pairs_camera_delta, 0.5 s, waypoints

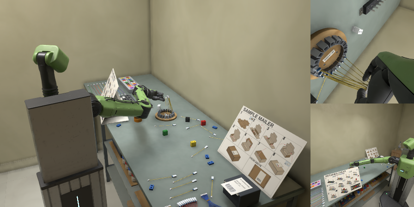R 72 -24 1957, 95 30 1, 4 -17 98, 9, tips 17 30 107, 18 64 108, 6 44 72, -10 40 65. Base. Camera 913, -1 -91 -41

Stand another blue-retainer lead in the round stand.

position x=-10 y=+0 z=+0 rotation rx=+0.4 ry=+0.1 rz=-0.5 grip=+1 thumb thumb_x=+0 thumb_y=-1 thumb_z=-1 index index_x=+0 index_y=+1 index_z=+0 middle middle_x=+0 middle_y=+0 middle_z=+2 ring ring_x=+0 ring_y=+0 ring_z=+1 | base forward=+0 left=+0 turn_left=+0.0
